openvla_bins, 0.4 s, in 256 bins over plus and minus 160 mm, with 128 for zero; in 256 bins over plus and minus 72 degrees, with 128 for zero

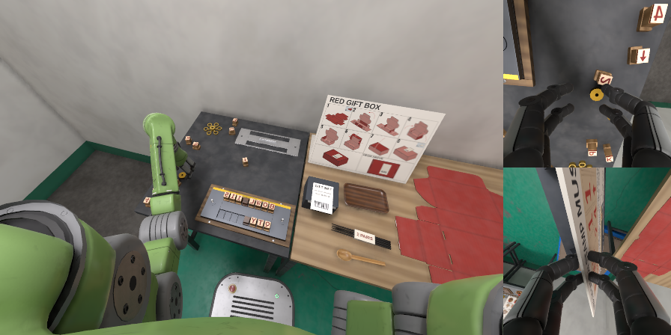R 657 419 225, 34 65 67, 0 -72 70, 0, tips 19 -7 146, 18 7 146, -18 7 146, -18 -6 146. L -287 20 778, -4 57 82, -98 -17 8, 41, tips 18 28 146, 18 -28 147, -18 -28 146, -18 28 146. Base. Head 8 55. Camera 1542, 0 -57 -82

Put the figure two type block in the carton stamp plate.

128 128 128 128 128 128 1 128 128 128 128 128 128 128 128 128 128 128 128 107 131 140 127 142 141 83 128 128 128 128 128 128 128 128 128 128 128 128 128 128 128 128 128
